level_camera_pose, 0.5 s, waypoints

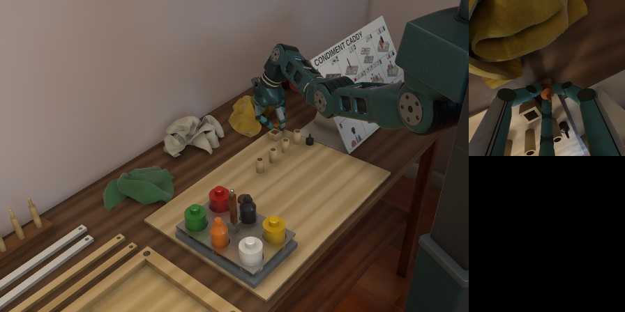R 93 856 1346, 20 98 6, 98 -20 -8, 21, tips 0 -18 153, 17 10 153, -17 10 153. Base. Camera 887, -3 59 81, 100 5 0
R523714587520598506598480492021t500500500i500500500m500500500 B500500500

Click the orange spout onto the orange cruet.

R523715587520598507598481492003t500517491i479488487m521487486
